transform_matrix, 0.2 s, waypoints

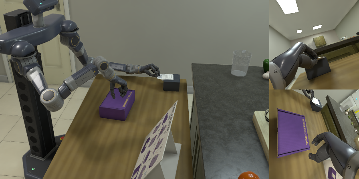R 542 -43 166, 2 -13 -99, 53 84 -10, 36, tips 15 21 124, 23 72 125, 7 73 125, -10 41 66, -21 39 60. L 617 429 84, 87 -28 -40, -45 -13 -89, 0, tips 15 -41 123, 23 -51 125, 6 -54 125, -10 -40 59, -21 -39 53. Base. Camera 1159 -1297 1008, -33 80 -50, 92 38 0
right matrix: -0.849 0.527 0.022 0.542 0.520 0.843 -0.135 -0.043 -0.090 -0.103 -0.991 0.166; gripper: 0.036; thumb: 0.015 0.021 0.124; index: 0.023 0.072 0.125; middle: 0.007 0.073 0.125; ring: -0.010 0.041 0.066; little: -0.021 0.039 0.060
left matrix: -0.196 -0.447 0.873 0.617 -0.952 -0.127 -0.280 0.429 0.236 -0.885 -0.401 0.084; gripper: 0.000; thumb: 0.015 -0.041 0.123; index: 0.023 -0.051 0.125; middle: 0.006 -0.054 0.125; ring: -0.010 -0.040 0.059; little: -0.021 -0.039 0.053
base: 0.000 0.000 0.000

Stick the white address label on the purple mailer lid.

right matrix: -0.849 0.527 0.022 0.543 0.520 0.843 -0.135 -0.043 -0.090 -0.104 -0.991 0.166; gripper: 0.037; thumb: 0.015 0.022 0.124; middle: 0.006 0.073 0.125
left matrix: -0.198 -0.450 0.871 0.599 -0.951 -0.127 -0.282 0.424 0.238 -0.884 -0.403 0.096; thumb: 0.016 -0.051 0.120; index: 0.022 -0.044 0.122; middle: 0.006 -0.048 0.122; ring: -0.010 -0.040 0.058; little: -0.021 -0.040 0.052
